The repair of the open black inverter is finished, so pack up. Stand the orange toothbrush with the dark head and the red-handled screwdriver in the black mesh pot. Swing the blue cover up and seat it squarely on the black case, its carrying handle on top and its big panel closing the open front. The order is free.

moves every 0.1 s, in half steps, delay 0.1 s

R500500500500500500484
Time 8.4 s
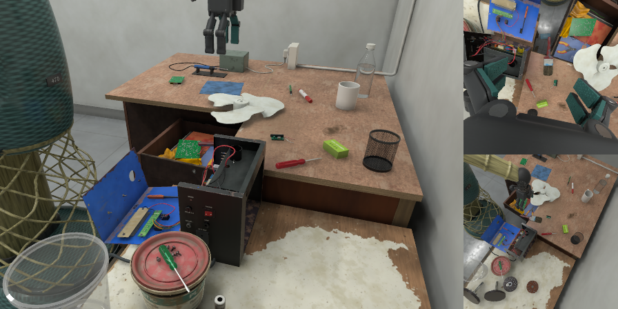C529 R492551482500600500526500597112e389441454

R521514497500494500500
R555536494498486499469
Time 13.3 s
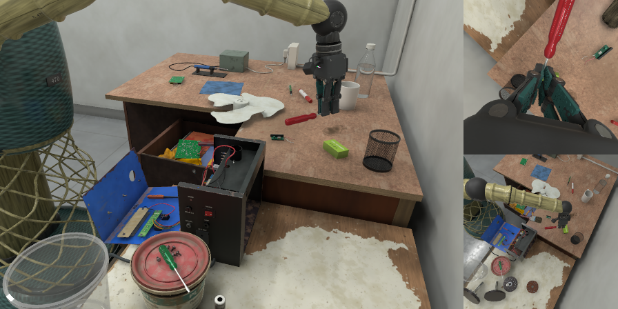C529 R568582475519598494470511595004e442501455

R535410499506506470500
R521444497503504480500
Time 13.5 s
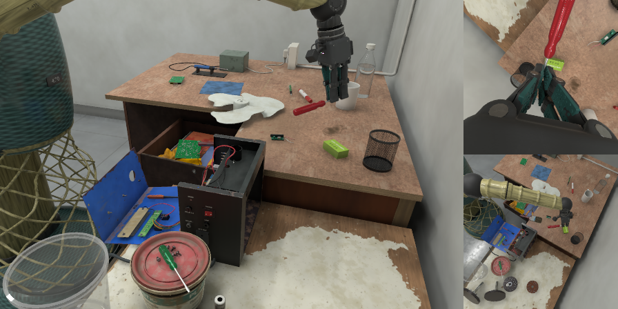C529 R571575475528596496473512595004e440497455

R508482500
hold
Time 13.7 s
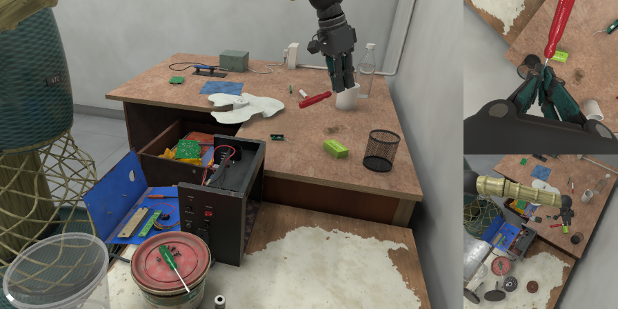C529 R572570475533594496474513596004e438493454

hold
hold
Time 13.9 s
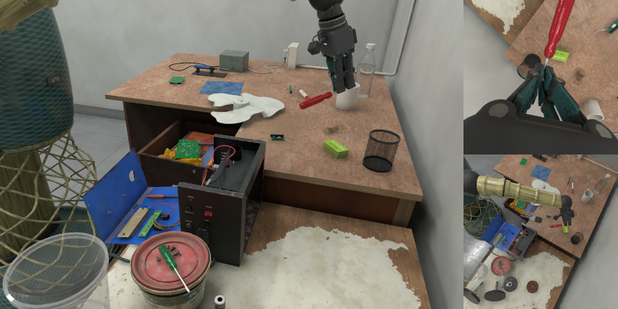C529 R573570475533594496474513596004e438493454

R501500502500498500500
R509504506501496496500
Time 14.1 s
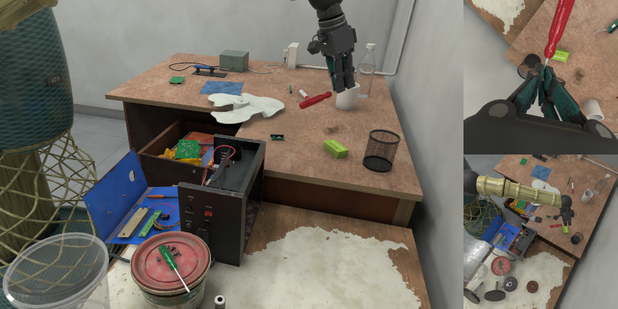C529 R573570475533594496474513596004e438493454

R515506512502494492500
R522506518505492489500
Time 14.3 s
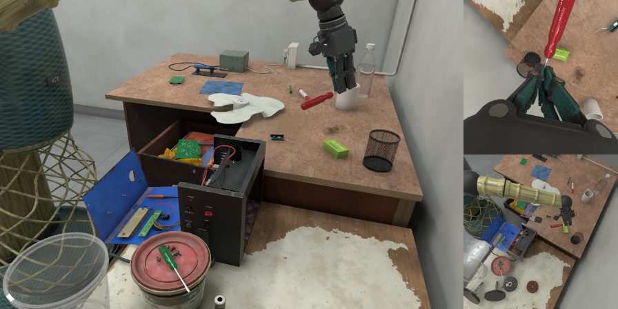C529 R574571476535594498473513595004e438494454

R529508524506490483500e502504507
R537508526507490479500e501504511
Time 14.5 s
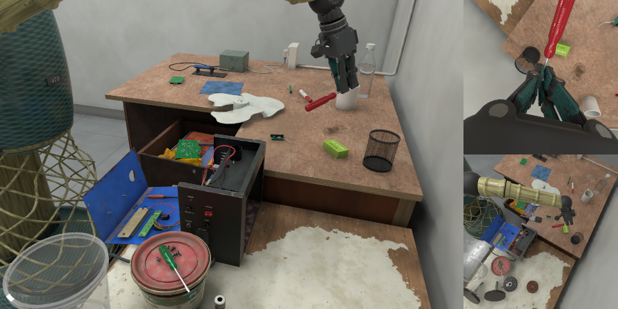C529 R577571478539592501470512595004e439495454

R540504529508488475500e505506505
R544502528509488471500e502506499
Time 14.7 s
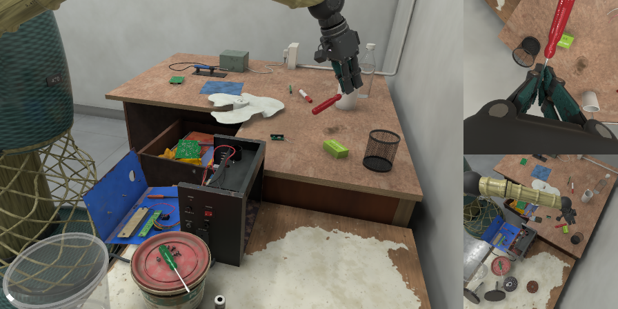C529 R581572481547588505467512594004e439495456

R546498522512490468500e504506493
R547492516515492465500e501504488
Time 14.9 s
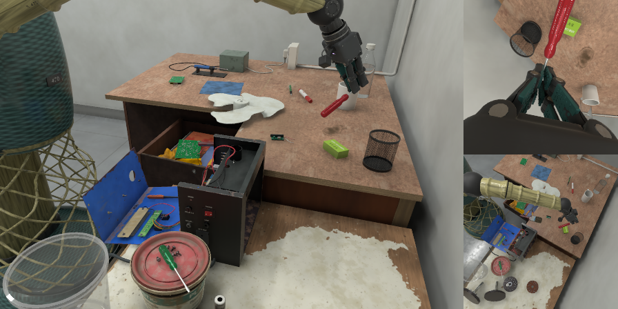C529 R586573484555583511464512593004e440496456

R547486510516494463500e503506482
R545482501518498463500e504510476
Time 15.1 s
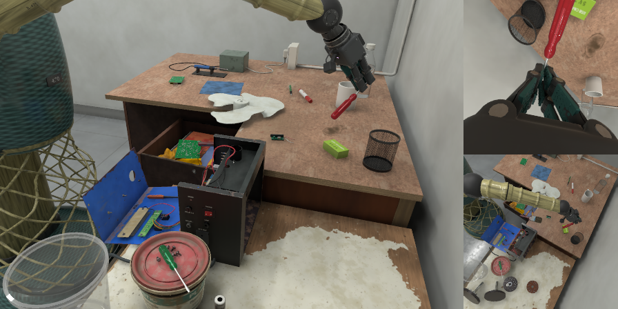C529 R591572486565574517463511592004e440497455

R541480492518502463500e503510472
R539480483516506463500e504512470
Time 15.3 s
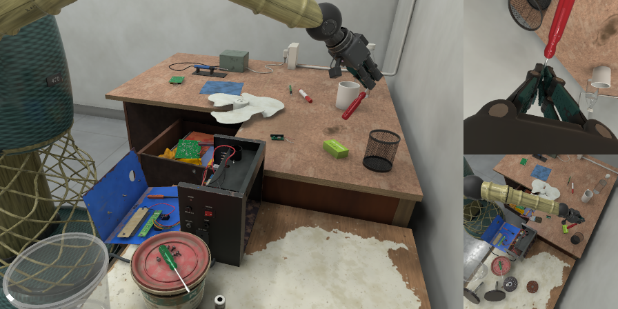C529 R596570486574563522464510593004e440499453

R533478476513510464500e504514468
R527480468513512466500
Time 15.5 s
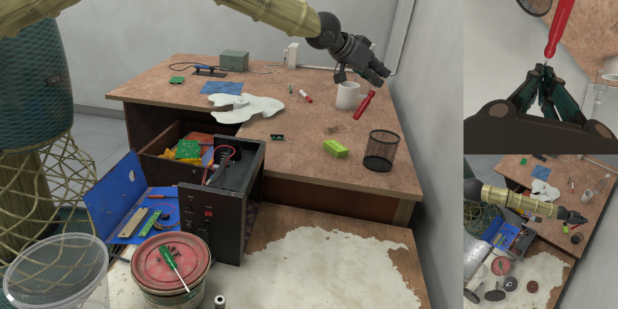C529 R601567484583552523468509594004e441500450

R522484464512514470500e503516466
R518486461509516473500
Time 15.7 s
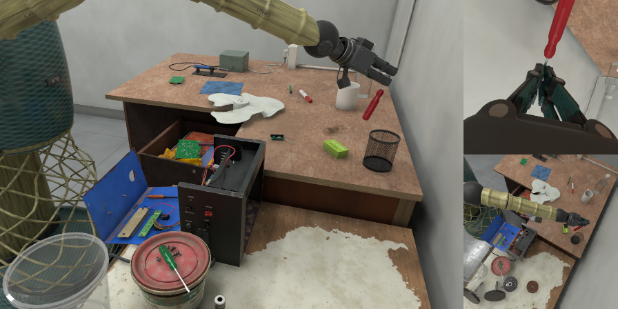C529 R603565481589540522473508596004e441502446

R513490464506516477500
R509492467505514481500e503516474
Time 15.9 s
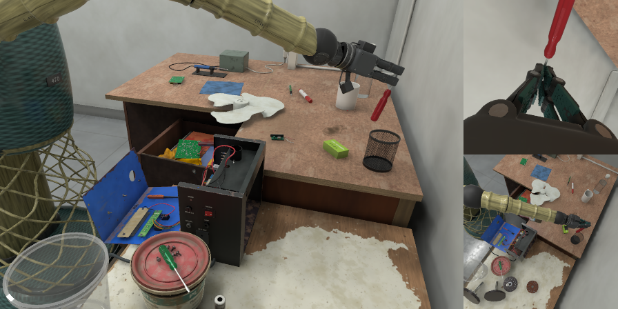C529 R605564477593531517480507598004e442503443

R506494470504512486500e503516474
R502496478503510490500
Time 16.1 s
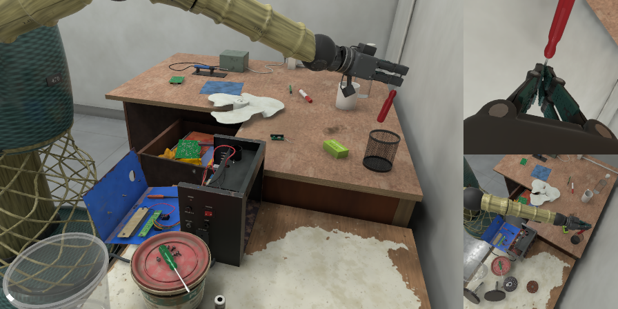C529 R606563474596525513485506599004e442505441

R501496488502506492500
R499496496
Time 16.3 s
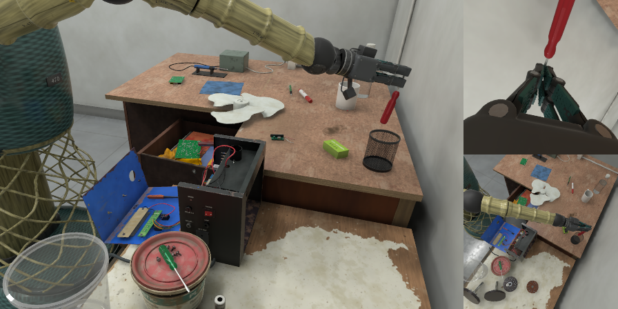C529 R607563471597521510489505599004e442507438

hold
hold
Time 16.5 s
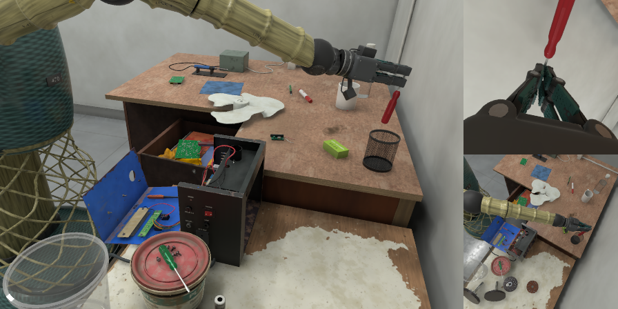C529 R607563471597521510489505599004e442507438

hold
R511514507500510508500
